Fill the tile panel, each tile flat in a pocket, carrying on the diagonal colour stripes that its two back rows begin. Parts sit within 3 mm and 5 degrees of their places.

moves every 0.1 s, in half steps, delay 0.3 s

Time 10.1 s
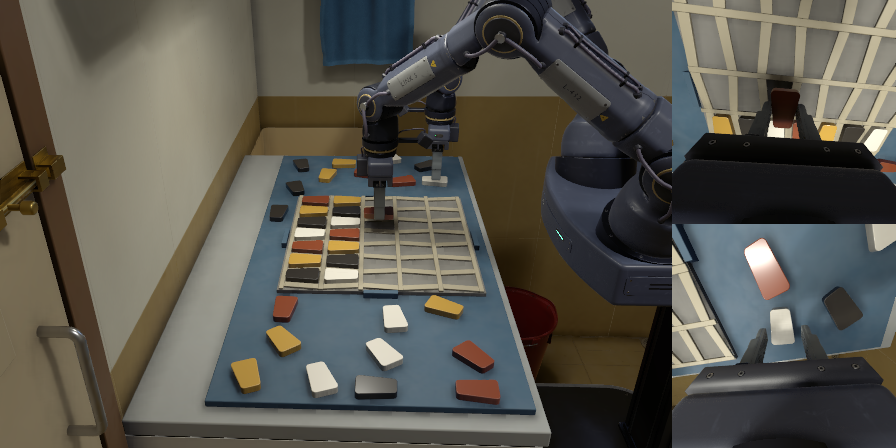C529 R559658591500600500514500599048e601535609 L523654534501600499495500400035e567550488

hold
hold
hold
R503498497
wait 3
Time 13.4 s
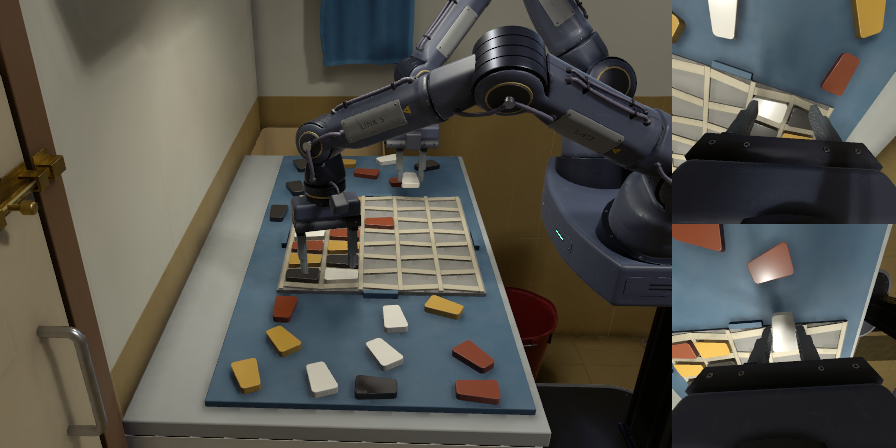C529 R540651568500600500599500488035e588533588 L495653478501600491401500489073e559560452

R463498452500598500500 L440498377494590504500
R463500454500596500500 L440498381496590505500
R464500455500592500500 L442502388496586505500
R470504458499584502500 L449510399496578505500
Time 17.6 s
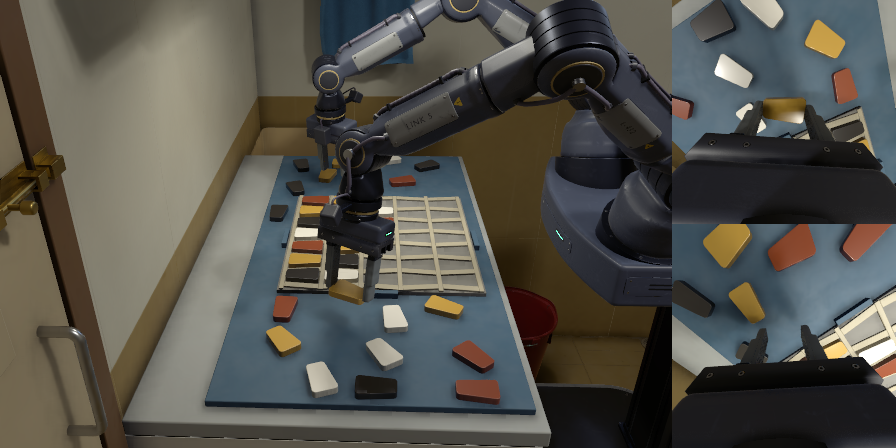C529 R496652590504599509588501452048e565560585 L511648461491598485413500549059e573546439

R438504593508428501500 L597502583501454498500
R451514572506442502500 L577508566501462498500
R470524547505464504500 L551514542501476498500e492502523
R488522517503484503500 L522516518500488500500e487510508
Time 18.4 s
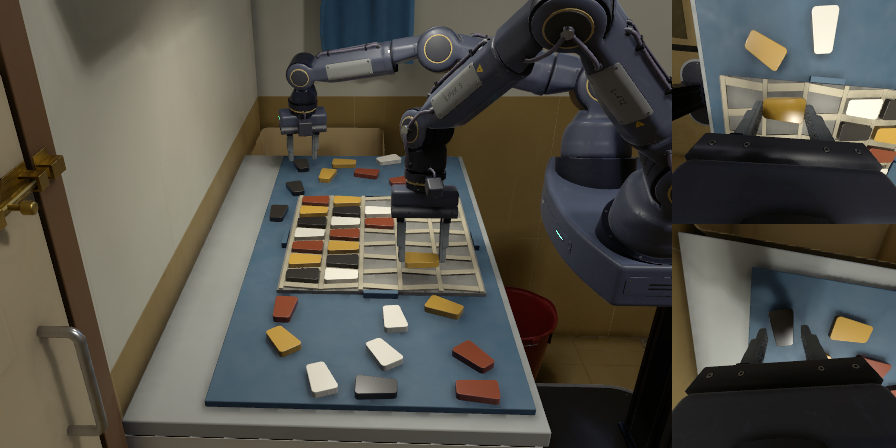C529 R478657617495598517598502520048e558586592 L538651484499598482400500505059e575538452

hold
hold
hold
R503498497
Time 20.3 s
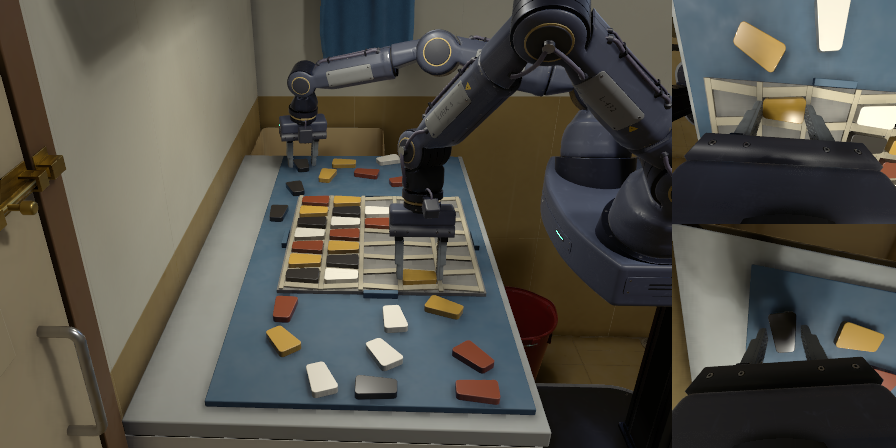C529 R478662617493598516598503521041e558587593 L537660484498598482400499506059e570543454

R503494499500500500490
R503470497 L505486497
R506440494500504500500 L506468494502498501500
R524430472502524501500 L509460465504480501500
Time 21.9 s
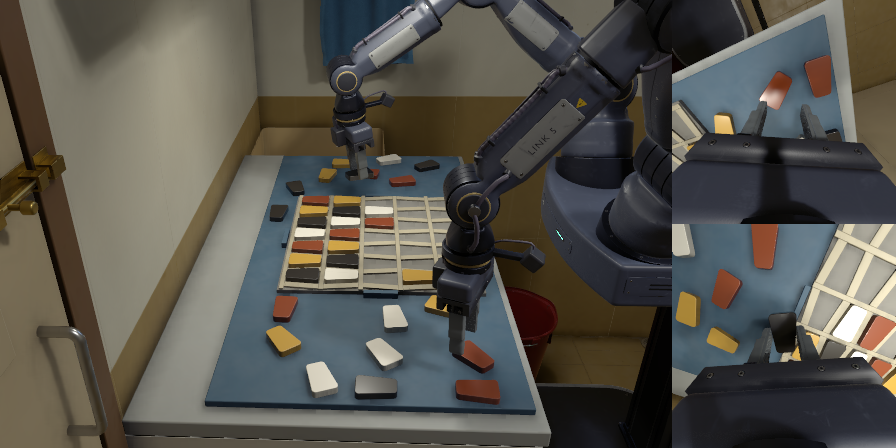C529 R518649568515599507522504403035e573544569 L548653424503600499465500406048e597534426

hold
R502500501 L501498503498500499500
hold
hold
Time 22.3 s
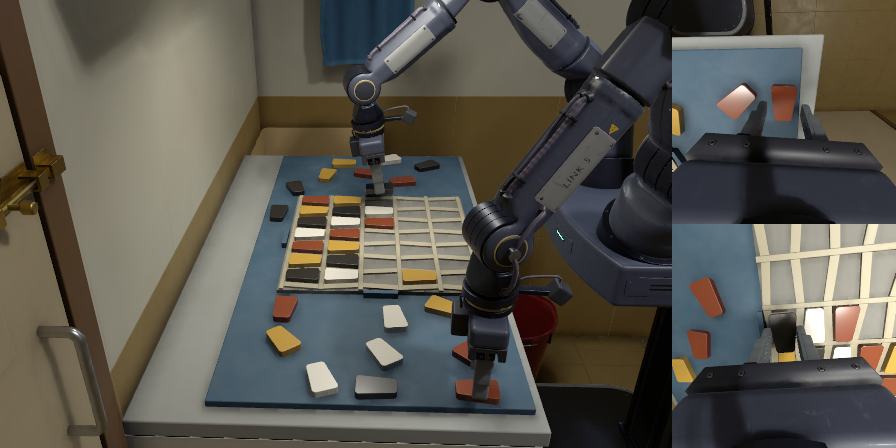C529 R524652559518598502496503400035e574543566 L549658414500600500485500401048e596536424

hold
hold
R501498503 L503498503
R501498504
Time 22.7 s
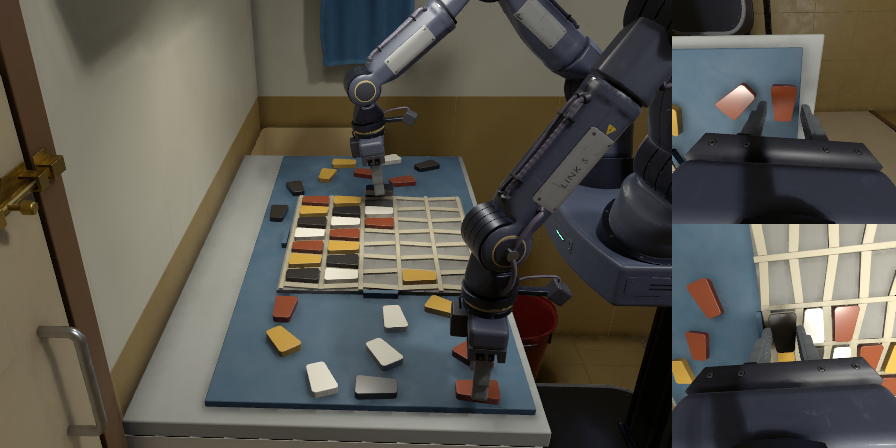C529 R524652559517598502496503400035e574543566 L549658415500600500485500401048e595536424

hold
hold
R501500503
hold
R501508503 L501502503500498500500
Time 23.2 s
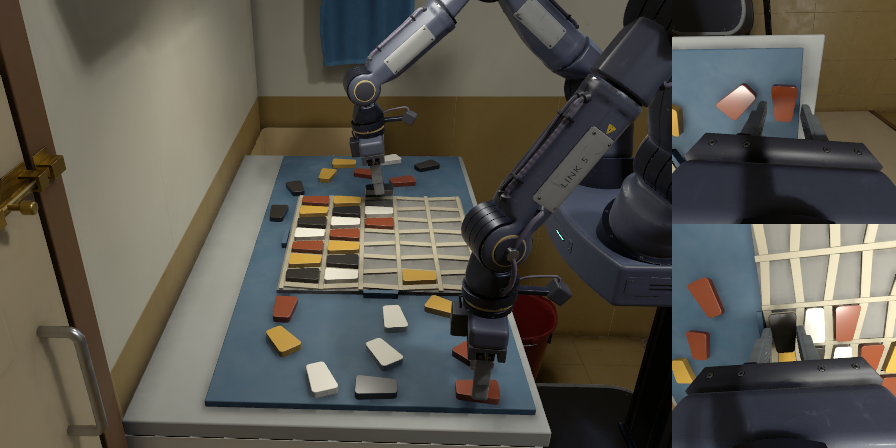C529 R524652560517598502496503400035e573544566 L549658415500600500485500401048e595536424

R502530501500502500500 L503512503500494500500
R502544501 L504520501500490500500
R502534501500502500500 L502518501
R501518503499502502510 L502512501500498500460
R501506503499500502505 L504504501500500500460
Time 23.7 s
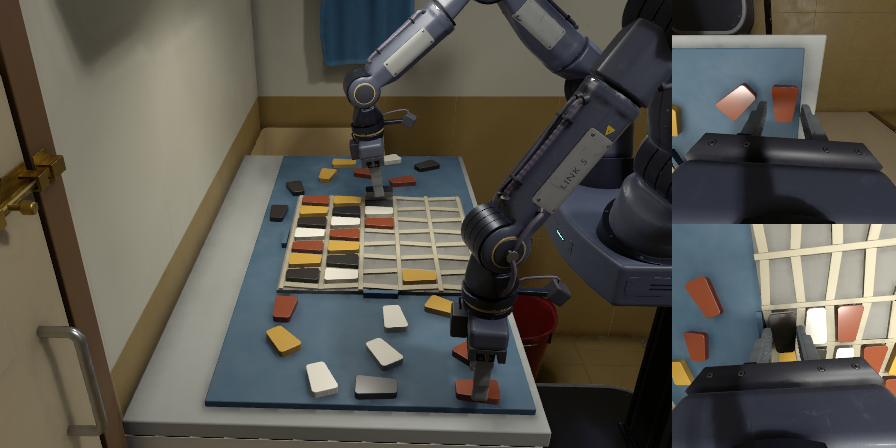C529 R524656560518598502495503400035e571547566 L550660415500600500487500401048e594537424

R501500503500500500500 L502500501499500502460
R502500501 L501498503499500502460
L501498503500500500490
L502498501500500500490
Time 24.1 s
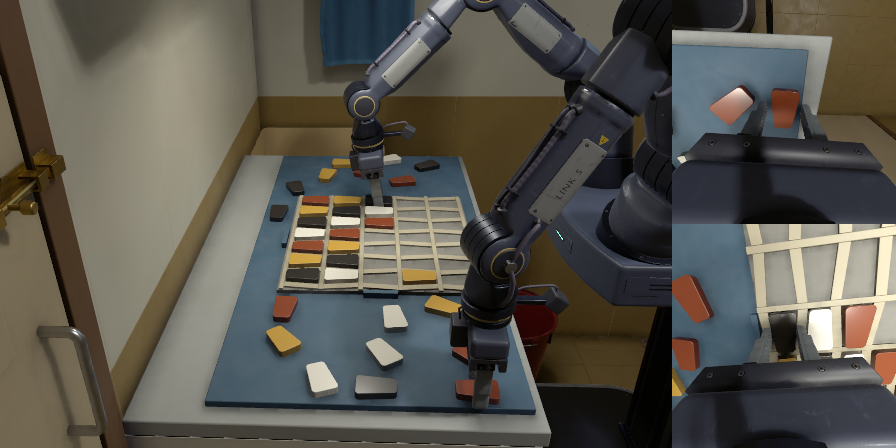C529 R524660560517599502494503400045e570548566 L550662415500600500490500401036e593538423

R502492501 L502488501500500500490
R501474503500498500500 L501462503
R494460506499488502500 L494444517
R475464517499468502500 L483450545
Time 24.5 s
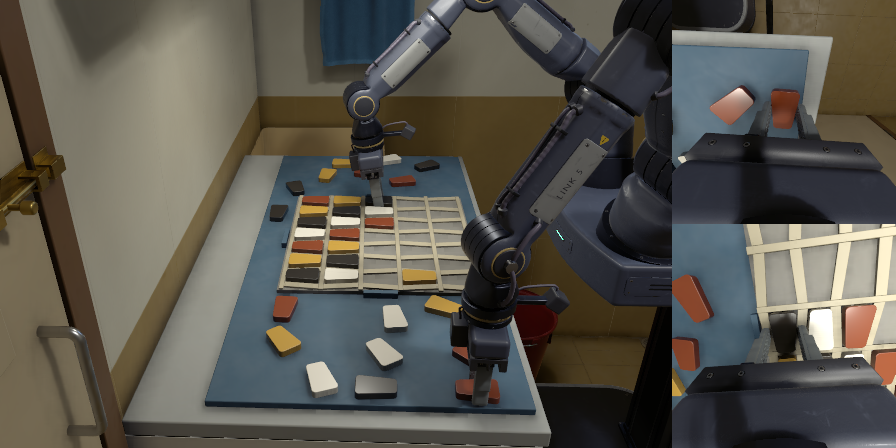C529 R524660560517598502494503400040e570548566 L550662415500600500490500401035e593538424

R453476527499444504500 L471466575500498500500
R436490536499424504500 L459484598
R424494540496410505508 L452494613500498500500
R421498541496408505500 L452498619500498500500
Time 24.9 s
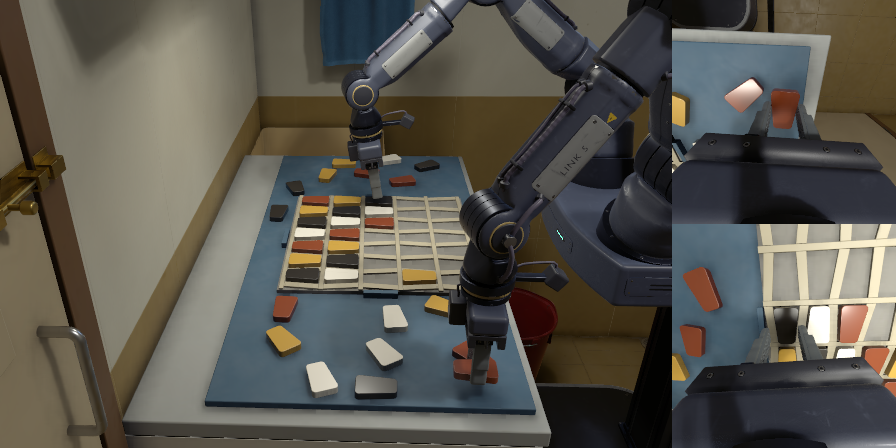C529 R520653562516599504510503401040e571547568 L547653421500600500490500401035e596533428

R424500540496408505500 L453498617
R422500539494404504500 L452498621502498501500e451516545
R424500540493406502500 L450498618502496501500e451518547
R424498538493408502500 L451498616
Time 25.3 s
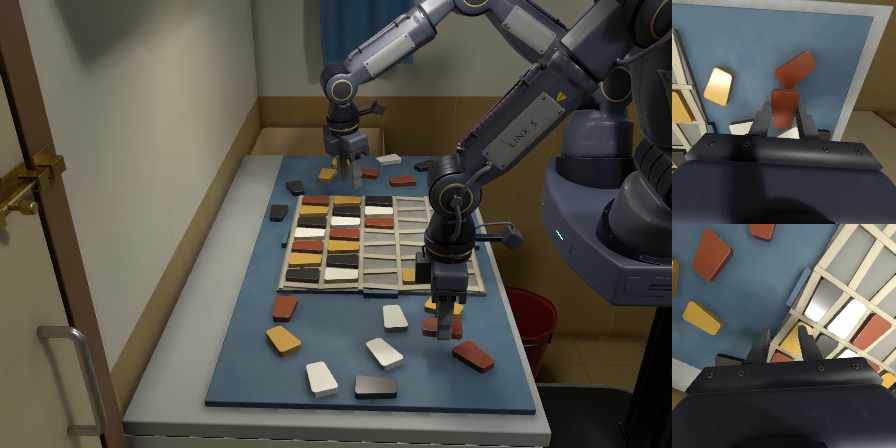C529 R504652570508599510566502425048e566555574 L537652444500600500491500400035e587534438

R425500534495410503500 L454498613
R434504533496418501500 L460502603500498500500
R444508528496428499500 L465504587
R462520519498450499500 L475510561
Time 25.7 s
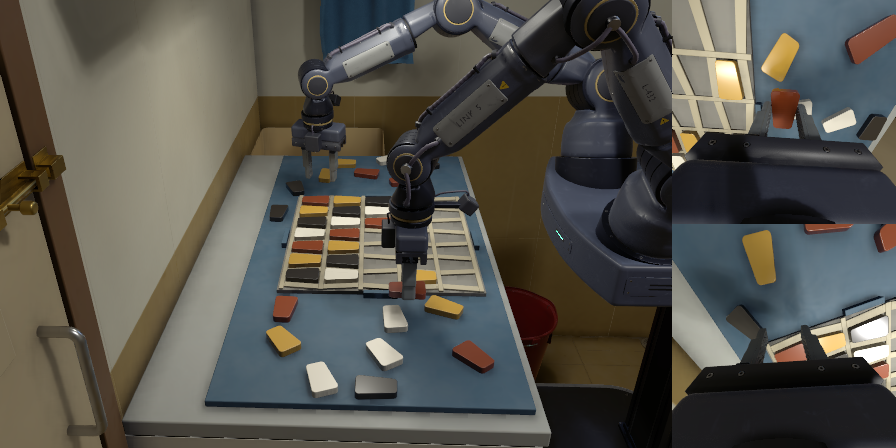C529 R490652577502600508597500475048e561564580 L528652465500600500493500400035e579536446

R480530508499472502500 L487516532
R495520503 L496512511
hold
R502498501500500500500
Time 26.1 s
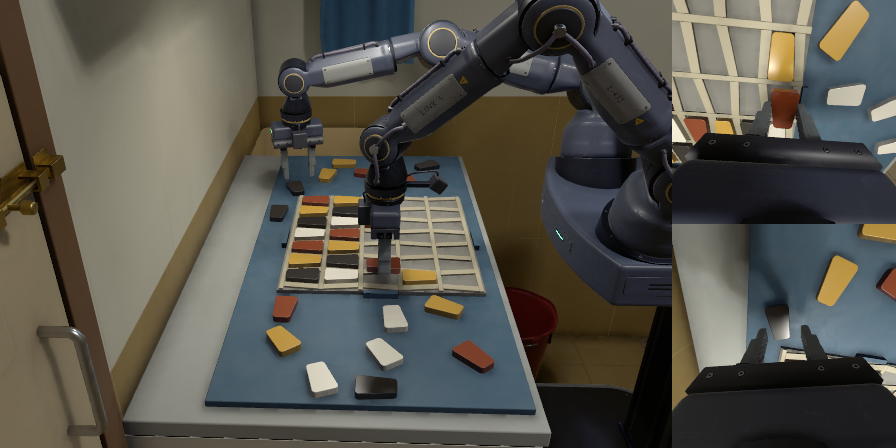C529 R478655583499600505597499524048e556582580 L521653484501600500494500400035e572541457

R503498499
hold
hold
hold
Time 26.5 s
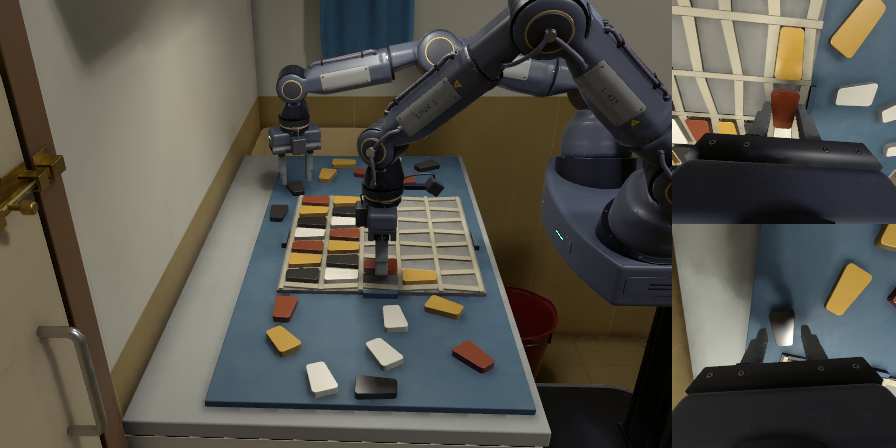C529 R477658583499600505596500529048e555586580 L520655485500600500494500400035e570542458

L503498499
R505496497 L503498497
hold
hold
hold
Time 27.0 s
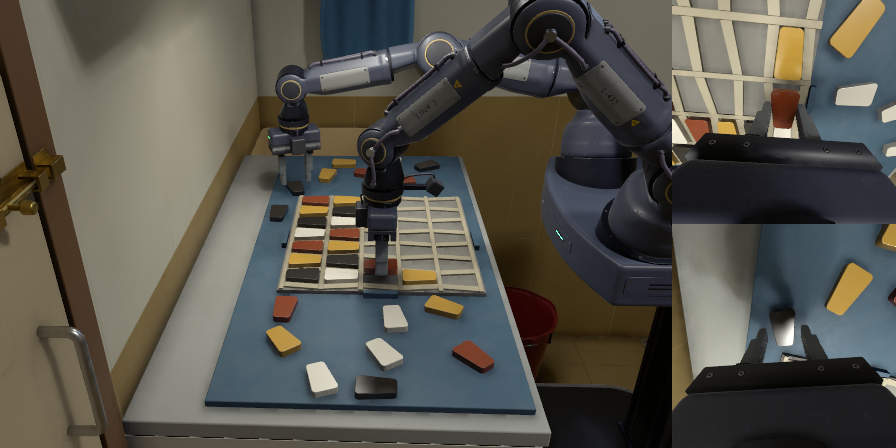C529 R477658583499600505596500529048e555585580 L520655485500600500494500400035e570542458

R501510503502500501500 L502514501
R501522503504502501500 L503526499500498500500
R501524503 L503528499
R502514501501500503460 L503518499500500500510
R502504501499500502460 L504508501500500500505
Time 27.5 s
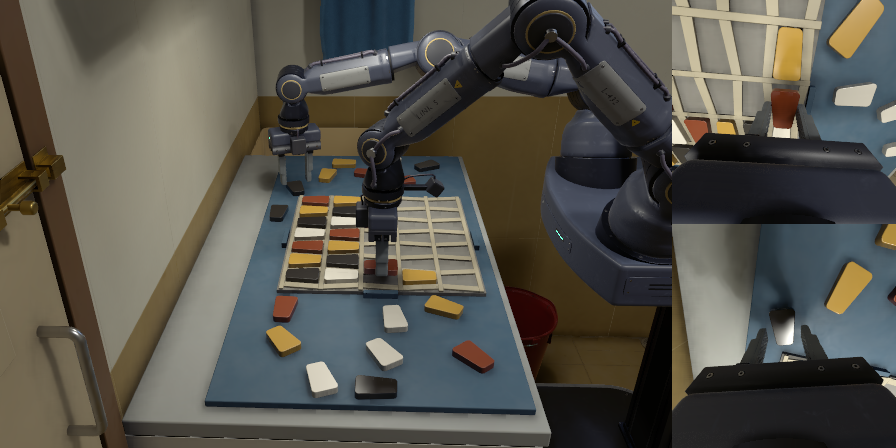C529 R476659583498600506596500529048e555586579 L520657485500600500494500400035e569543458

R504500499500500500460
hold
R504498499500500500463
hold
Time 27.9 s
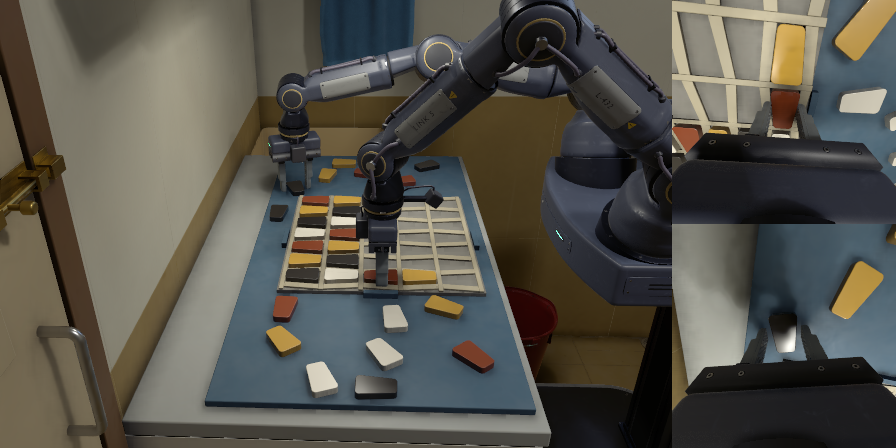C529 R476662583498600506596500528044e555587579 L520660485501600500495500400035e568545459

R504492499 L503496499
R504468499 L501478498
R507442492500506500500 L498462493500494500500
R524440466500526500500 L489460471499474502500
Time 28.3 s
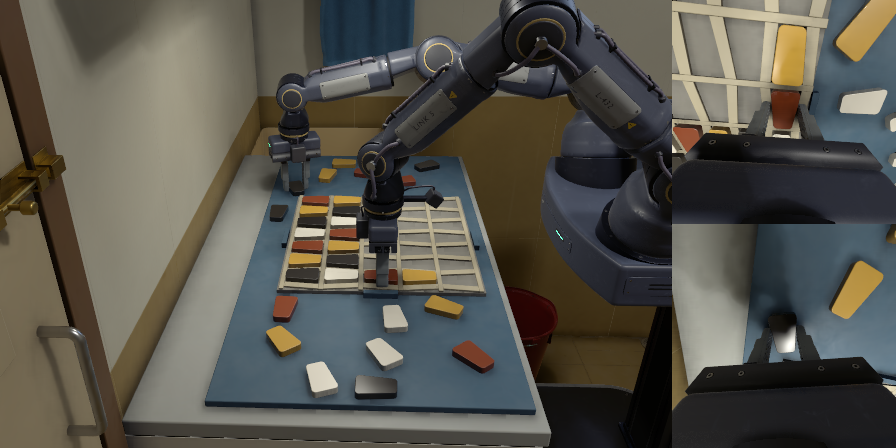C529 R476662583498600506596500528035e555587579 L520660485501600500495500400040e568544459

R545458435500548500500 L479472442500452500500
R564476403500570500500 L469484416500428500500
R576488384500586500500 L462494399500412500508
R581496375500594500500 L458498391499406502500
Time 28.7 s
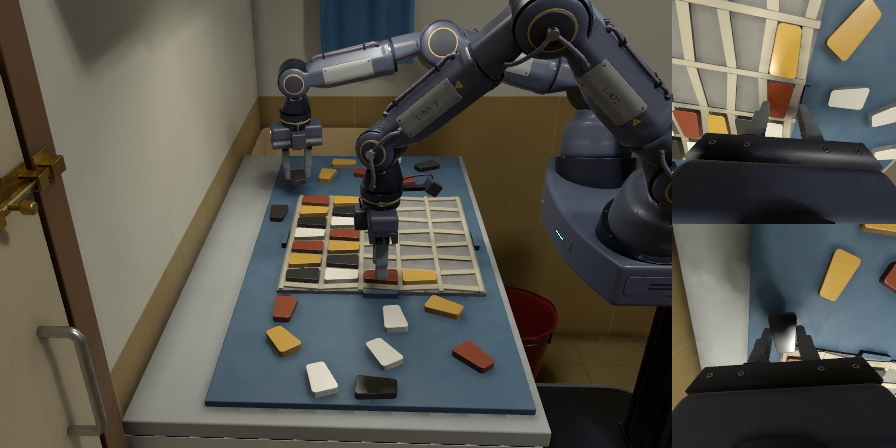C529 R480652577499600507599500511035e557574578 L518653479500600500512500401040e571541456

R581498377499594497500 L459500394500408500500
R581498375499594497500e525456424 L457498393500406500500
R578498378500592500500 L459498396499408502500
R579498377500594500500 L459498396499408502500
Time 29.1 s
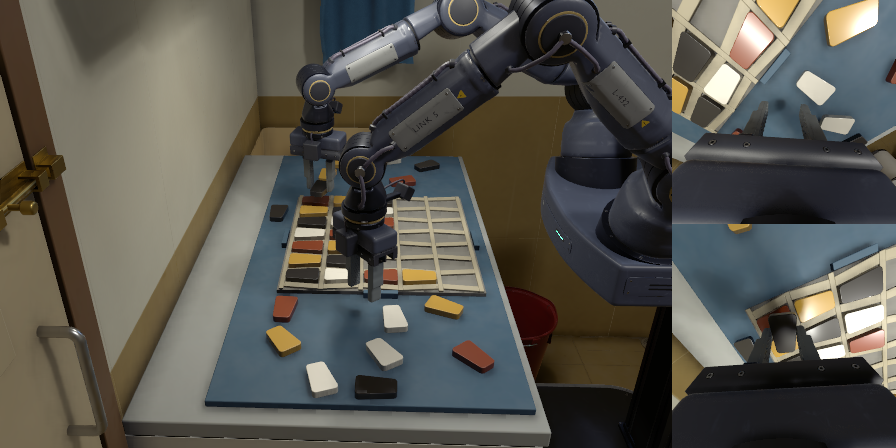C529 R496651551503600506586500450035e563559567 L509653457500600500570500429048e570544452

R579500377498594499500 L461500396500408500500
R575502382498590499500 L461504401498410499500
R569504394500582500500 L465508408497420501500
R547510429500556500500 L476518439499446502500
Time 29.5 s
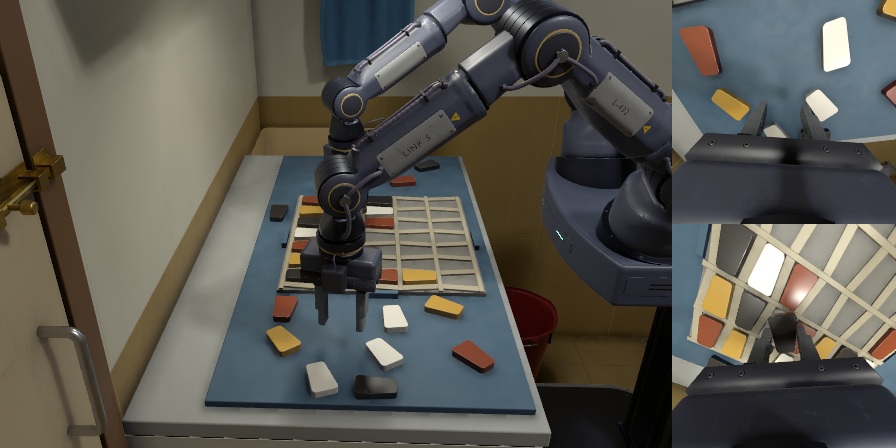C529 R512651526506600503538500407035e570551551 L500653436500600501599500487048e565551448

R524516466498528499500 L489526471499472502500
R509512490498510499500 L496522492
hold
R502498501500500500500 L503498503500500500500
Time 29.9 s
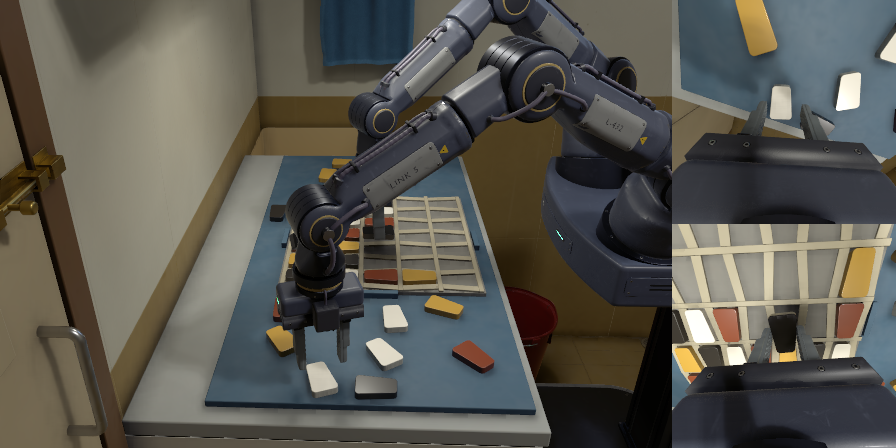C529 R521653510507600500497500400035e575549540 L495657422500600500596500529048e560561445

hold
hold
hold
hold
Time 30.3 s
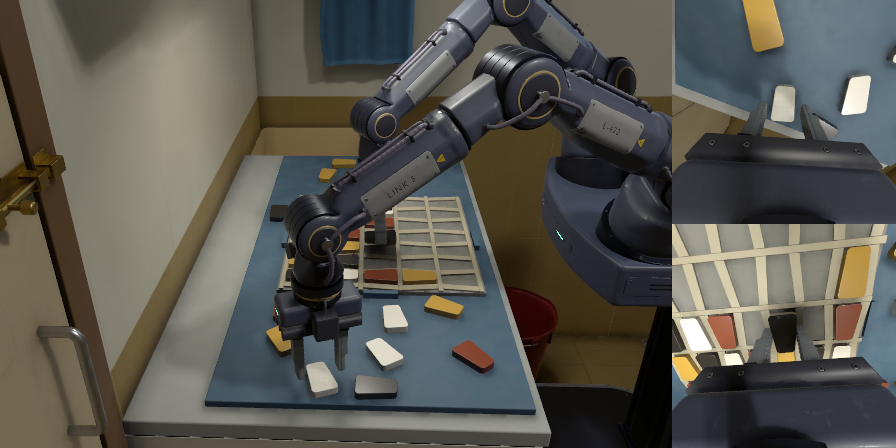C529 R522654509507600500495500400035e574550540 L494658422500600500595500530048e560561445

R503498505
L503496505
R501498504
hold
L502498501
hold
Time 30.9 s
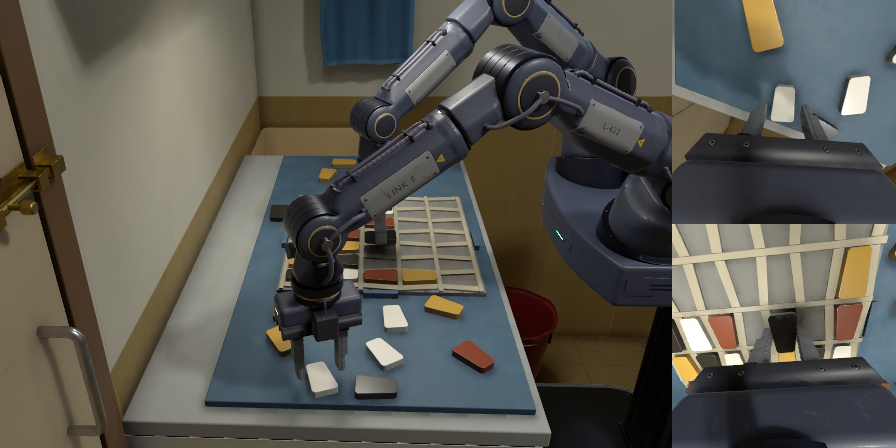C529 R522654510507600500495500400035e574550540 L494658422500600500595500530048e560561445

R502508501500502500500 L502504501
R502526501500504500500 L502516501
R503534503500504500500 L503520499
R503526503 L502516501
R502512501499500502510 L502508501500500500460
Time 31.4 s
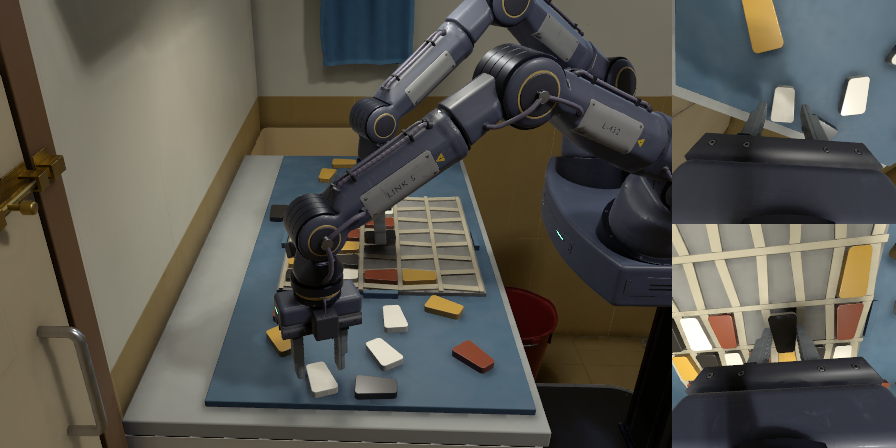C529 R521655510507600500495500400035e573551540 L494659422500600500595500530048e559562445

R502504501500500500505 L502502501500500500460
L502498501500500500460
hold
hold
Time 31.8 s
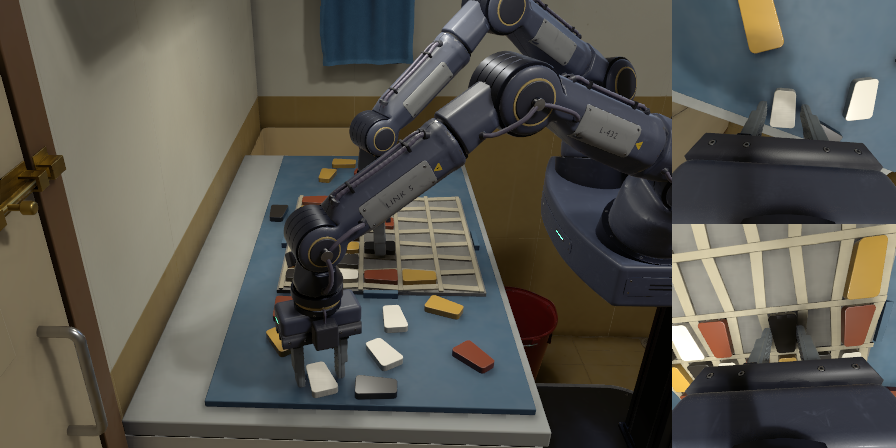C529 R521660510507600500493500400035e572553539 L494662422500600500595500530048e559564444

L503498503499500502464
hold
hold
R501488503 L502484501
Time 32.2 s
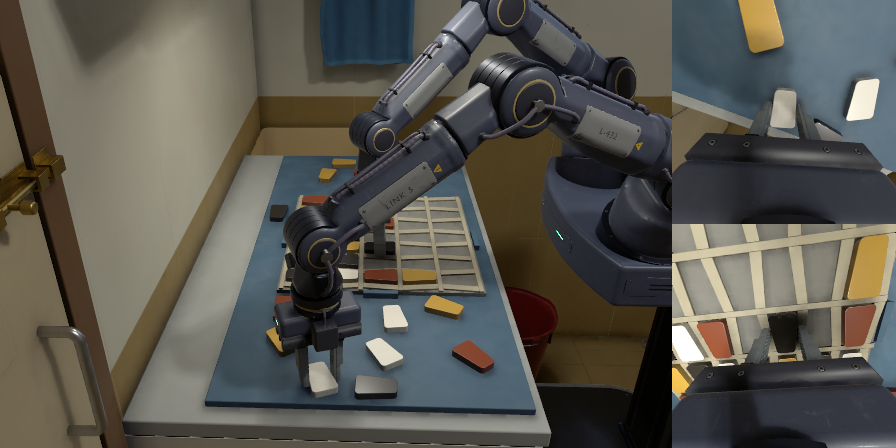C529 R521660510507600500493500400040e572553539 L494662422500600500595500530035e559564444

R501468503 L503458503500502500500e509484497
R489460513499500504500 L510442522500516500500e518466504
R467466529500500506500 L520450553500538500500e520454515
R443480551500502506500 L530470588498560499500e523448527
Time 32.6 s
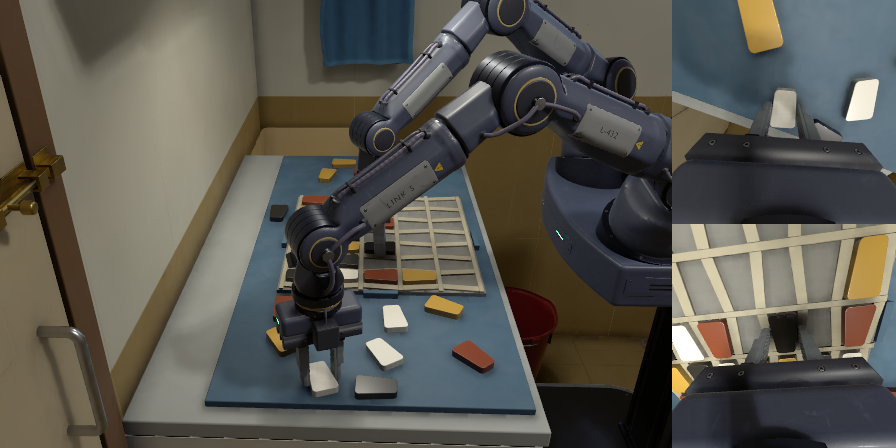C529 R521659510507600500493500400040e573552540 L494660422500600500596500530035e560562444

R424490563501502509500 L538486614498580499500
R415498573501500511533 L545494626500590500500
R413498572500500513500 L546496629500594500500
R413498572500500513500 L546496627500592500500
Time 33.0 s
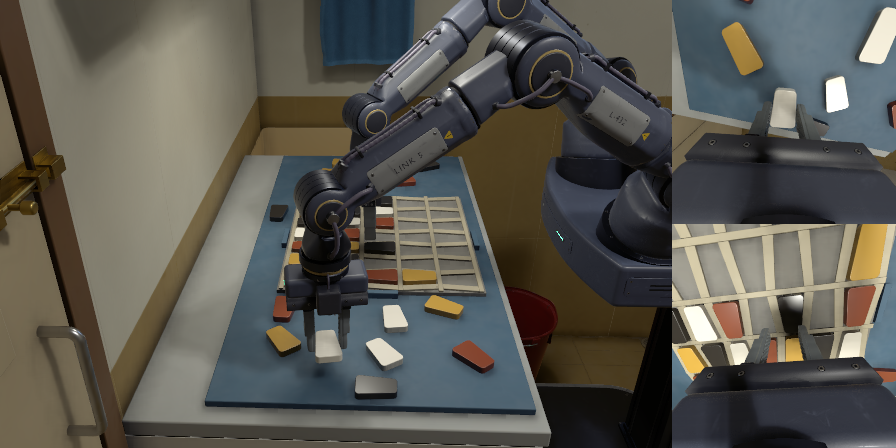C529 R515653515504600500493500400040e572551543 L498652431500600500600500506035e564553447

R411498572500500513500 L546498629501592498500
R411498572501502511500 L546498629501594498500
R413498570501502511500 L545498626500592500500
R416500569503500511500 L545498625500590500500
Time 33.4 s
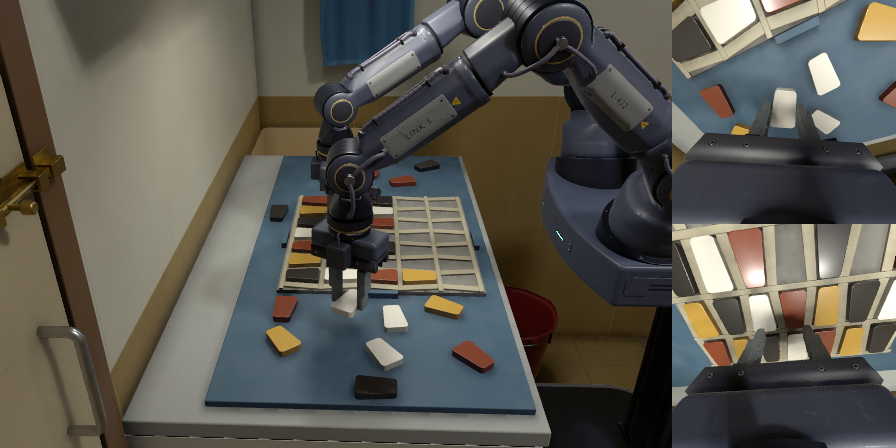C529 R494653532495600500493500400068e564560552 L508652461499600500577500436035e570543455

R421504567502500513500 L543502619500586500500
R439514551 L534508594500568500500
R462526532500500506500 L522516556500540500500
R485526512 L510514522500516500500
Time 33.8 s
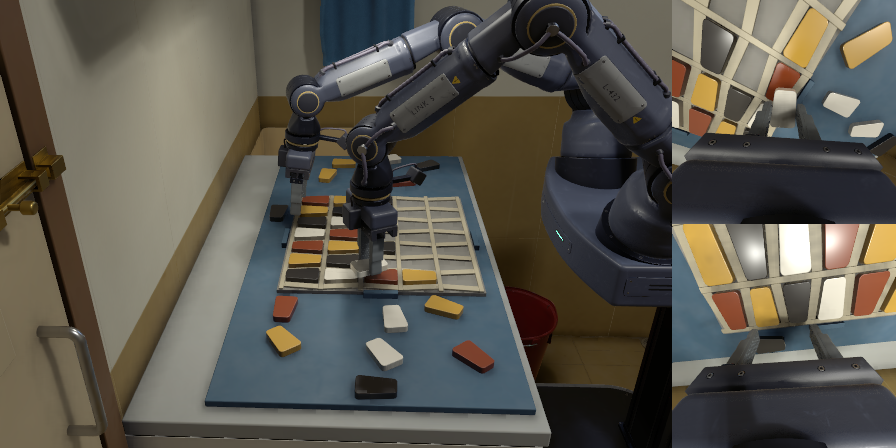C529 R478653545489599501492500400073e559571557 L516652484500600500529500404035e571541461

R497512501
L504500501
hold
hold
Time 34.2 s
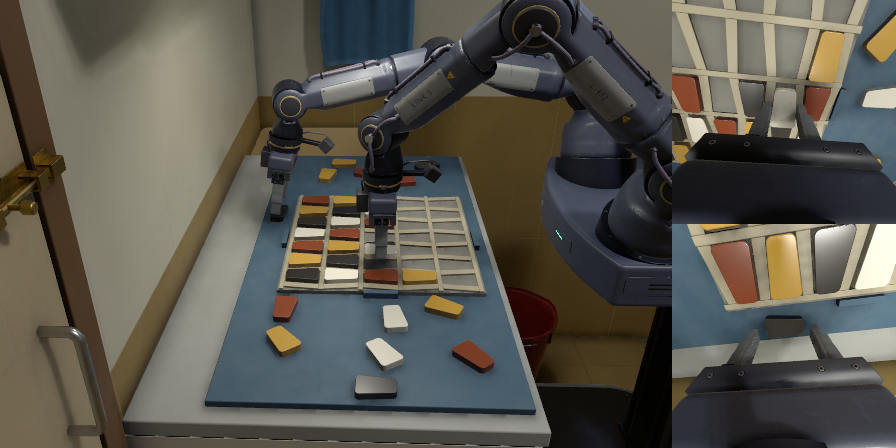C529 R469658552485599501492500400073e555584560 L521655498500600500495499400035e569542466

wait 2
R504498499 L501500496
hold
L501498498
R504498499
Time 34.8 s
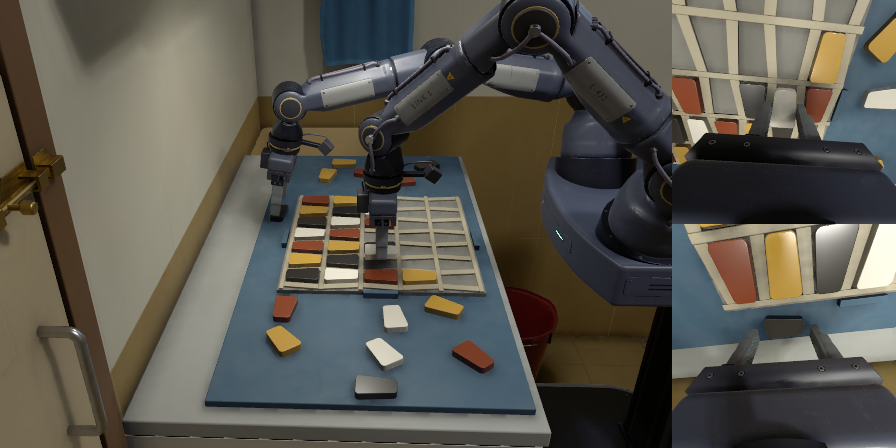C529 R469658552484599501492500400073e555584560 L521655497500600500495500400035e569542466

hold
R504500499 L502500501
R504510501 L500514500500502500500
R502520501 L501526498
R502520501 L501528498
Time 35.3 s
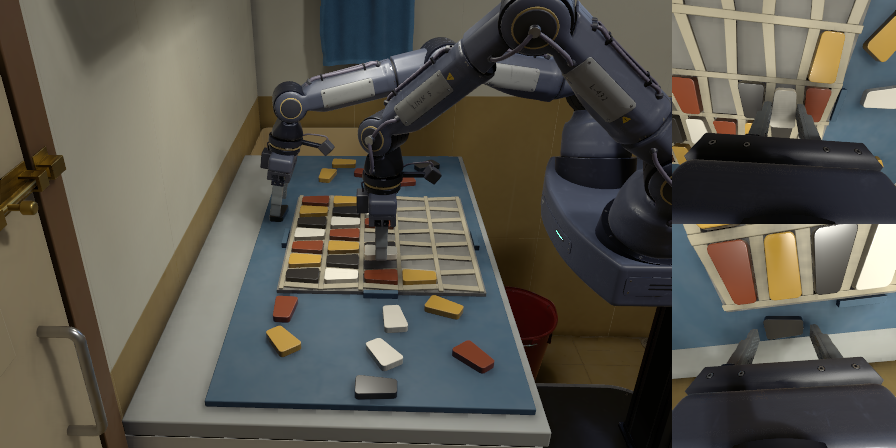C529 R469658552484599501492500400073e555584560 L521655497500600500495500400035e569543466

R503512499500500500460 L502518501500500500510
R504504499500500500460 L502508501500500500505
R504502501500500500460
hold
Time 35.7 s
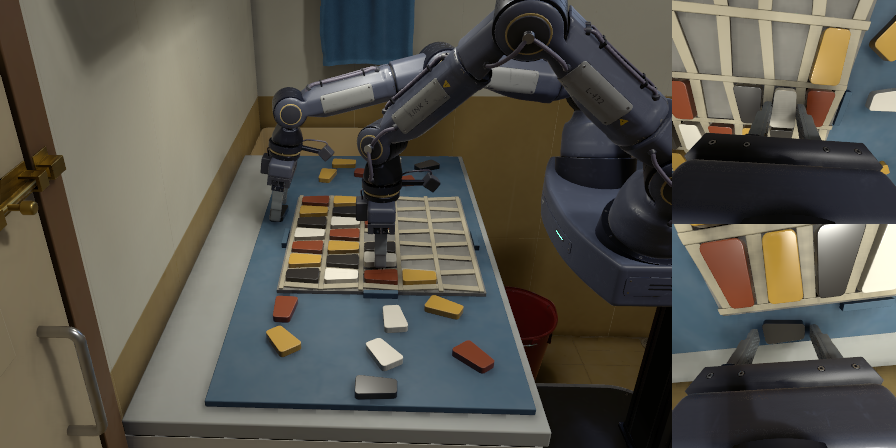C529 R468661552485599501492500400073e554587560 L520660497500600500494500400035e567545467

hold
hold
R504498499499500502460
R504498499499500502490
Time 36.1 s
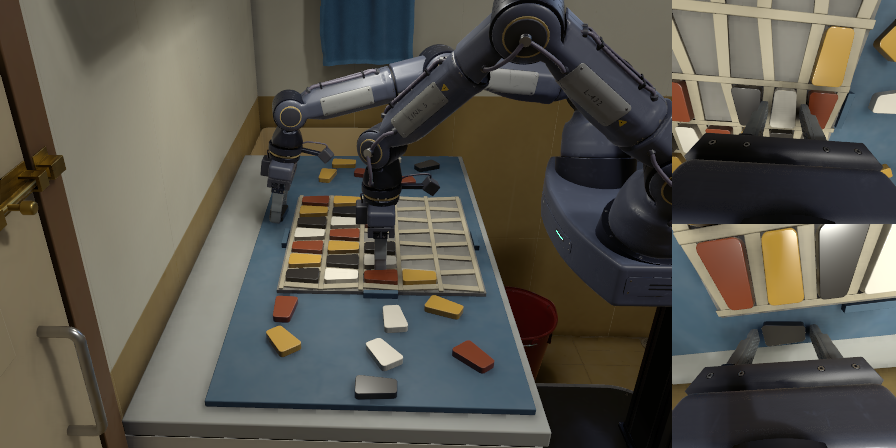C529 R469662552485599501492500400071e554587560 L520660497500600500494500400040e567546467

R504492499500500500490 L503496499
R504470499500500500490 L503480499
R509446497500504500500 L497462495500494500500
R531444489500518500500 L485460480500474500500
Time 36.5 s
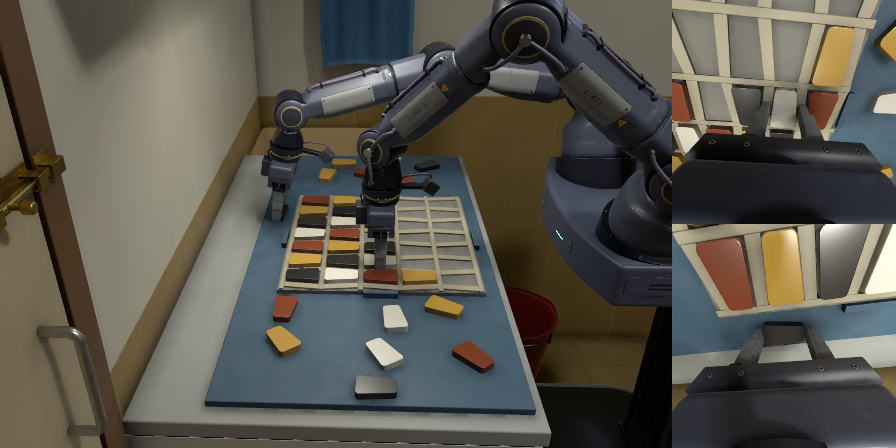C529 R469662552484599501492500400059e554586560 L520660497500600500494500400040e567546467

R556460478500534500500 L471472461500452500500
R583478466500550500500 L455484439500428500500
R605488457500564500500 L442492422500408500508
R621496452501572498500 L435498411499396502500e478528484
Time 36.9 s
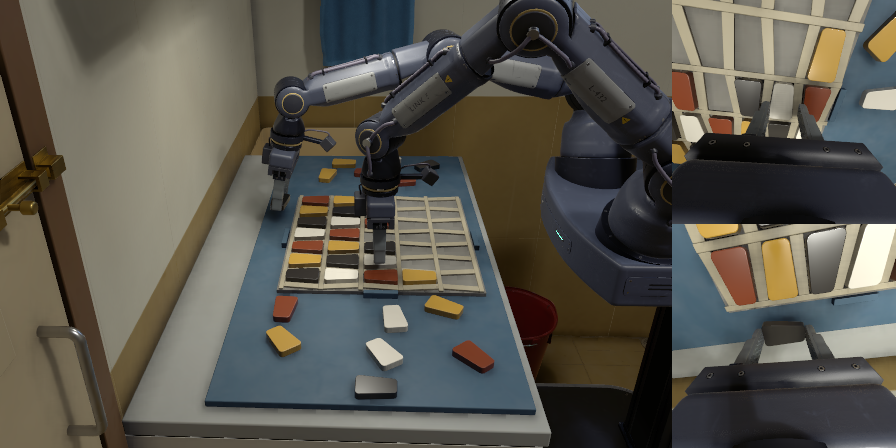C529 R473653550484599502483500401059e558571558 L518654494500600500507500400040e569543465

R626498451501576498500 L432500408499390502500
R623500452501574498500e562448426 L435500411500392500500
R621500452501574498500e565458425 L434498413500394500500
R624500450499576497500e568464428 L433498410499392502500
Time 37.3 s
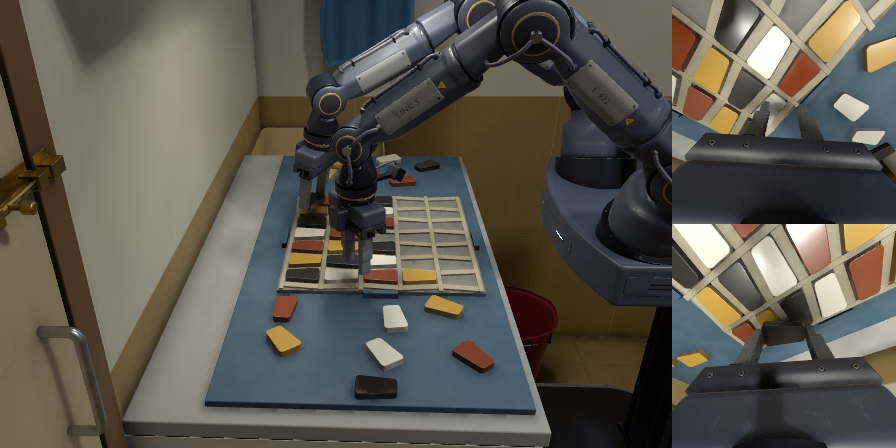C529 R494651541487599509441499419059e571552546 L505653478500600500568500426048e565547462

R624500449498576499500e569470432 L431498410499392502500
R619502451500574500500 L433502415499396502500
R610504454501568498500 L438506420499402502500
R582510468501550498500 L456516441499428502500
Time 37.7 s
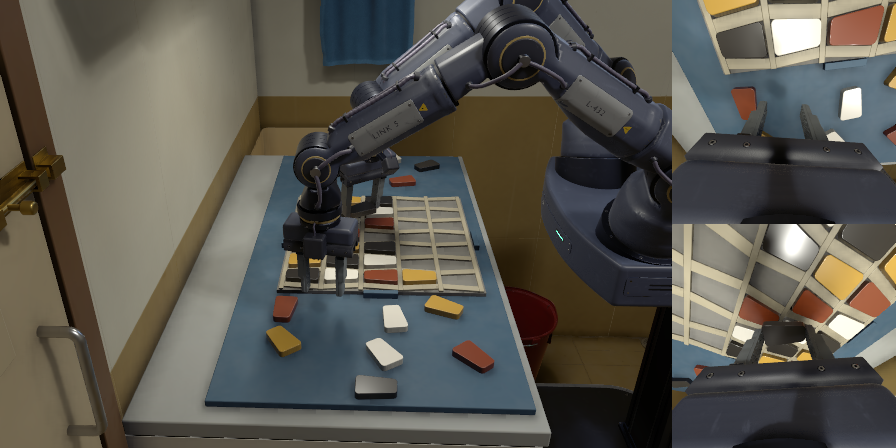C529 R519651530494599514408500461059e585543531 L491653459500600500600500495048e559558460

R548516482500530500500 L475528467499458502500
R521514494500512500500 L491524489499482502500
hold
hold
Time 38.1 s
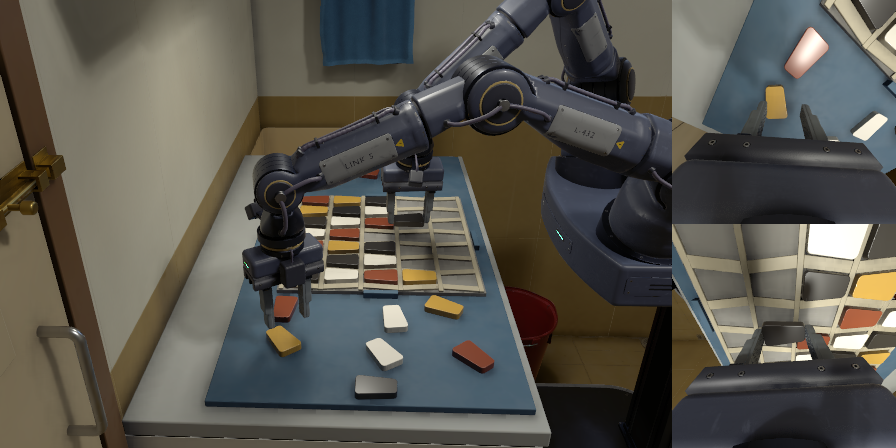C529 R538653522500599516400500502059e595541522 L480656444500600500585499553048e553572457

L501496503
hold
hold
hold
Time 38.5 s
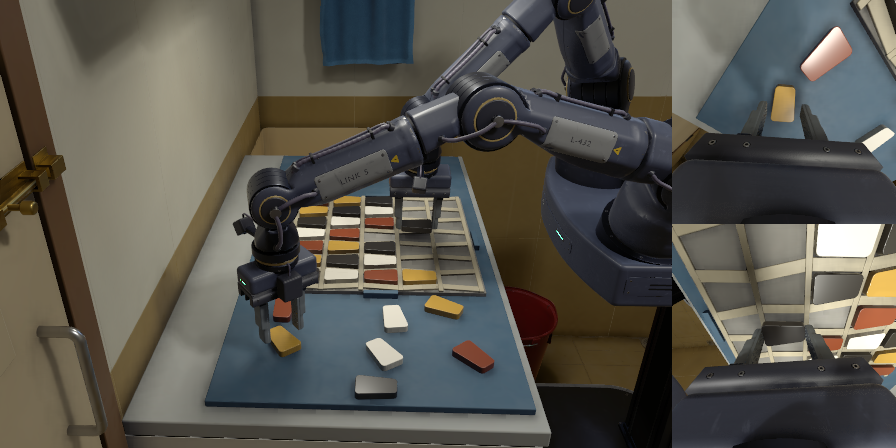C529 R540654521501599516400500505059e595542521 L479658444500600500582500557048e552573457

hold
R499500502 L503496503
hold
R501498503 L503496503
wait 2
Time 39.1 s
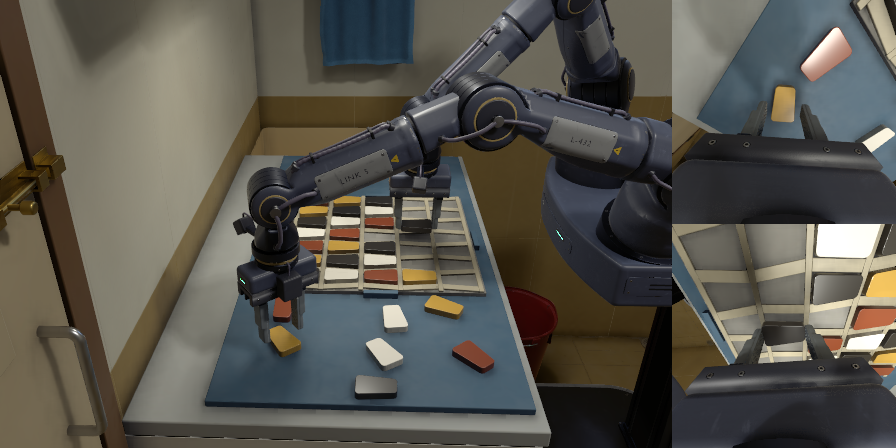C529 R539654521500599516400500505059e595542521 L479658444500600500583500556048e552573457

R502514501 L502510501
R502530501 L502520501
R501530503 L502522501
R501518503500498500510 L501512503500502500460
R504506501500498500506 L503504503500502500460
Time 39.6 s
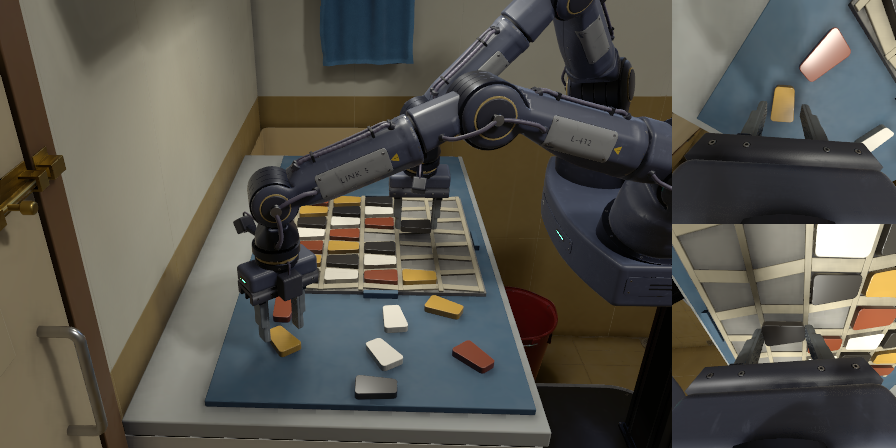C529 R540656521501599516400500505059e594544521 L479659444500600500583500556048e552575457

L504500501500500500460
R501500503
L502498501500500500465
L501498503
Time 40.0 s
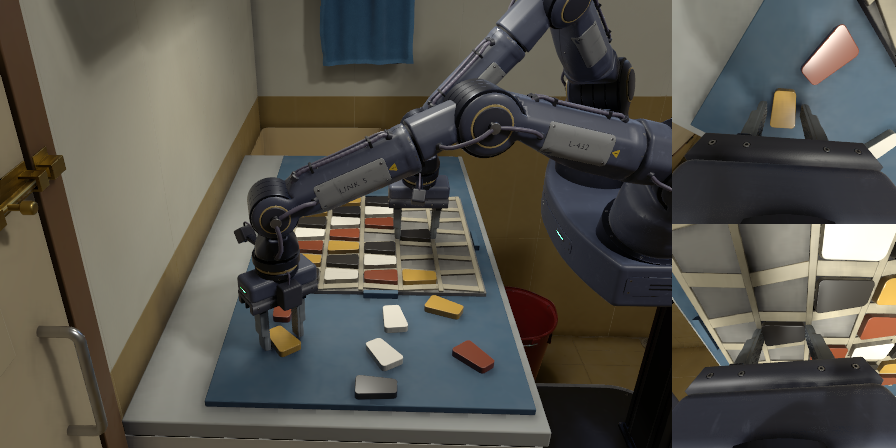C529 R539660521501599516400500504059e593545520 L479662444500600500583500556040e552576457

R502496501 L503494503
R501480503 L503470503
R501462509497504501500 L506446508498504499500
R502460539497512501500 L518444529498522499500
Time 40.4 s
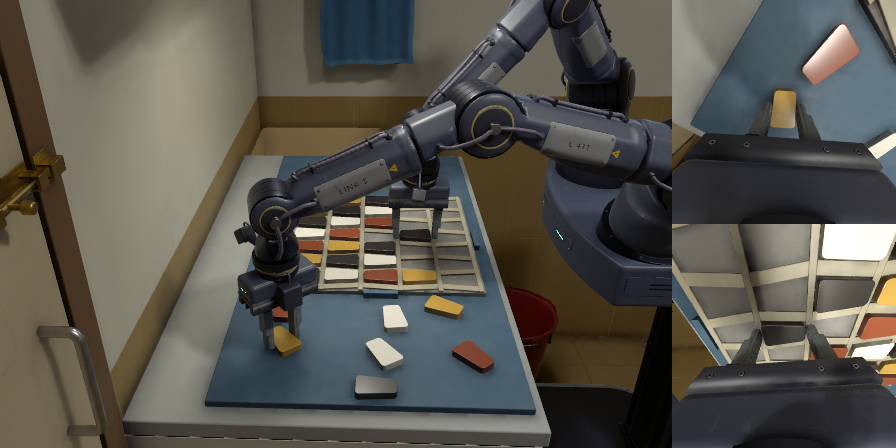C529 R539660521501599516400500504065e593545520 L479662444500600500583500556035e552576457

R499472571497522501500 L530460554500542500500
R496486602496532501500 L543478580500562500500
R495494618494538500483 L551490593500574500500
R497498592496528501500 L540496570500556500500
